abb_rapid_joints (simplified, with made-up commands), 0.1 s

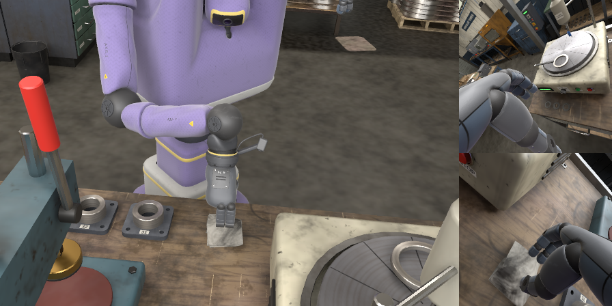R joints 25 17 -17 92 6 -100 59, 492 -275 68, -22 23 -95, 67 -67 -31, 32, tips 16 17 106, 26 64 106, 7 64 106. L joints 100 -1 -62 86 55 -112 72, 476 -45 477, -1 0 -100, -100 0 1, 83, tips 17 11 104, 26 -92 107, 7 -92 107. Torso joints 451. Camera 1016 -769 718, -60 56 -57, 65 76 6
T_ROB_R: MoveAbsJ [25.4,16.7,-16.9,92.4,6.0,-100.0,59.0], v10, fine, tool0;
T_ROB_R: g_MoveTo 32.1;
T_ROB_R: Set_thumb [16.3,16.6,105.5];
T_ROB_R: Set_index [26.3,64.2,106.4];
T_ROB_R: Set_middle [7.2,64.2,106.4];
T_ROB_L: MoveAbsJ [99.5,-0.8,-61.9,85.6,55.4,-112.2,71.8], v10, fine, tool0;
T_ROB_L: g_MoveTo 82.6;
T_ROB_L: Set_thumb [16.8,10.8,104.2];
T_ROB_L: Set_index [26.3,-91.8,106.5];
T_ROB_L: Set_middle [7.2,-91.8,106.5];
Set_torso [451.2];

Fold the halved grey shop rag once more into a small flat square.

T_ROB_R: MoveAbsJ [21.7,17.0,-21.0,98.8,-1.6,-98.6,63.0], v300, fine, tool0;
T_ROB_R: g_MoveTo 34.2;
T_ROB_R: Set_thumb [16.5,15.1,105.5];
T_ROB_R: Set_index [26.3,65.2,106.4];
T_ROB_R: Set_middle [7.2,65.2,106.4];
